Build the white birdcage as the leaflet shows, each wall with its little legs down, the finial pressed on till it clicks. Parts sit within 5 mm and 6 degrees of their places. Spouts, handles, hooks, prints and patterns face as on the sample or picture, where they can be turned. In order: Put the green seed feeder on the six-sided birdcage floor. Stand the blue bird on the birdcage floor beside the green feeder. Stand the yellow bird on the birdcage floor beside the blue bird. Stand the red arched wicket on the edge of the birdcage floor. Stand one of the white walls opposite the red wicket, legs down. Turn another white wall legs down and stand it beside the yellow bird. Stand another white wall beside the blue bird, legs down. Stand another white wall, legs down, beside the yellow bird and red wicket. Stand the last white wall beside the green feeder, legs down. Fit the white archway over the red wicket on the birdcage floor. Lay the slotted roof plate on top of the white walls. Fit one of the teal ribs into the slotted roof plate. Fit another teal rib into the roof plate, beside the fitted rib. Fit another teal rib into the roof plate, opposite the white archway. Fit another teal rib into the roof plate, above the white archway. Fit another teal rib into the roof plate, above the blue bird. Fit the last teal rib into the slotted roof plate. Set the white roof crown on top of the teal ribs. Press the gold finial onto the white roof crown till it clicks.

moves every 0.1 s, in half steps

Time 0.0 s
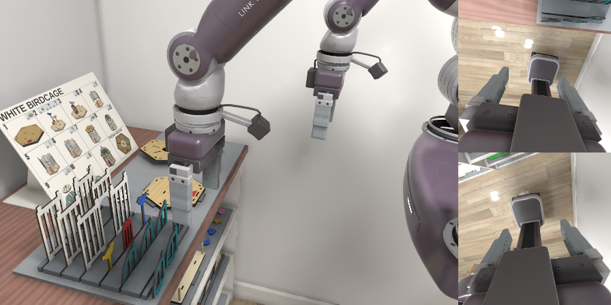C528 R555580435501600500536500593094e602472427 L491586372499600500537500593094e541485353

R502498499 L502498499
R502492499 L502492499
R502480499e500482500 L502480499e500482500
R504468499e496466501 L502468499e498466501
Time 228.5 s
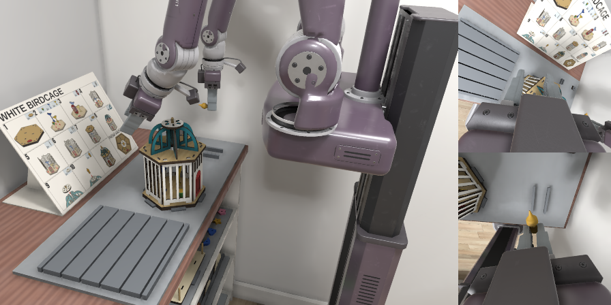C528 R492609534501600501493499600012e518489524 L448585446448577538503457590039e503477419

R463458404498446501500 L514498515528520488500
R463460402498446501500 L514498513529520486500
R464460402498444501500 L516498512529520486500
R464460402498444501500 L516496512527520486500
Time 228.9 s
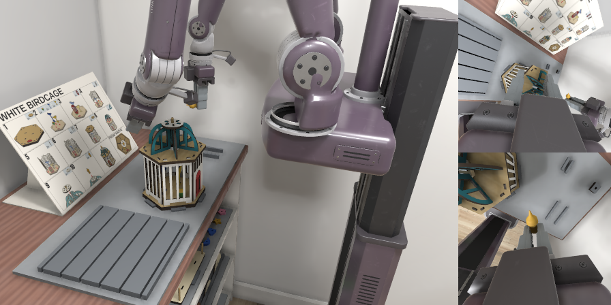C528 R484600514500600501454499589012e518483509 L451585449463571561511438578039e494478413

R464460402498446499500 L516496512527520486500
R465460404498446499500 L516496512527522486500
R463458404498444501500 L516494512527522486500
R463458404498444501500 L515494510525520487500
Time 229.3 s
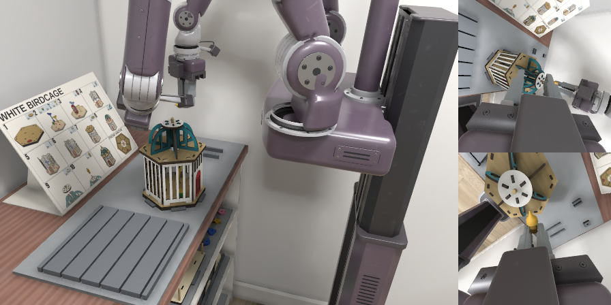C528 R476592493500600502422499563012e519480498 L454584452482559578514423562039e485483408

R466460406498446501500 L517496510525520485500
R470464413498452501500 L518494512527522484500
R473470426498458501500 L518494512527522486500
R481478447498470501500 L517494510525520487500
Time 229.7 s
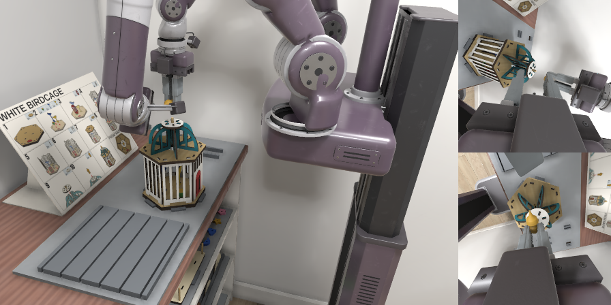C528 R469585476500600501406499533012e519479489 L457583454502544590513411543039e477491404

R489486468498482501500 L517492510525520485500
R496492487498490501500 L518492512525522485500
L517492510525522485500
L517494508522518488500
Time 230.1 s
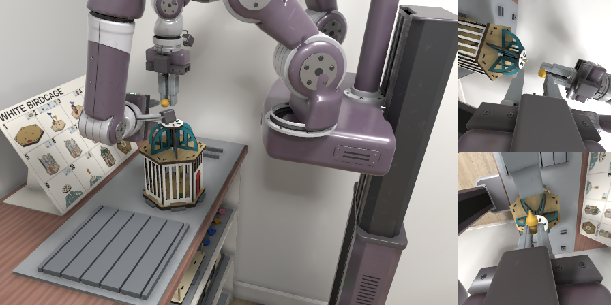C528 R468583473500600500404500527012e518480488 L460582456521525594507403524039e470501403

L514494506518514489500
L509494504510508493500
L505498503504504499500
hold
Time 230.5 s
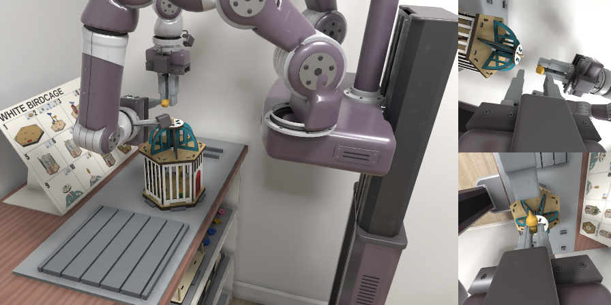C528 R468583473500600500404500527012e518480488 L461581456527518594505402517039e467506403

L502498501
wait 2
R503500503 L503498503
R504500505 L504498505
hold
